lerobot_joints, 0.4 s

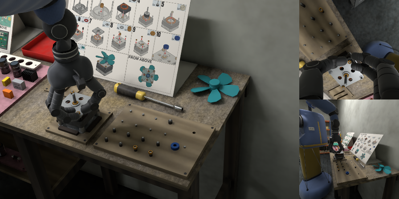R joints 117 24 -117 121 -65 14 -17, 626 -49 64, 0 -1 -100, -93 -36 1, 9, tips 0 -16 159, 15 14 159, -15 16 161. Torso joints 573. Camera 787 -917 766, 2 79 -62, 99 -9 -7
{"j1.pos": 117.5, "j2.pos": 24.0, "j3.pos": -117.2, "j4.pos": 120.8, "j5.pos": -65.0, "j6.pos": 13.9, "j7.pos": -17.1, "grip.pos": 6, "thumb_x.pos": 0.0, "thumb_y.pos": -16.3, "thumb_z.pos": 158.7, "index_x.pos": 15.2, "index_y.pos": 13.8, "index_z.pos": 159.2, "middle_x.pos": -15.2, "middle_y.pos": 15.8, "middle_z.pos": 160.7, "t1.pos": 572.9}

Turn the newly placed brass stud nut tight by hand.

{"j1.pos": 119.8, "j2.pos": 22.4, "j3.pos": -120.5, "j4.pos": 120.3, "j5.pos": -61.3, "j6.pos": 15.1, "j7.pos": -60.8, "grip.pos": 2, "thumb_x.pos": 0.0, "thumb_y.pos": -11.5, "thumb_z.pos": 158.7, "index_x.pos": 15.2, "index_y.pos": 10.4, "index_z.pos": 160.6, "middle_x.pos": -15.2, "middle_y.pos": 10.7, "middle_z.pos": 160.6, "t1.pos": 572.9}
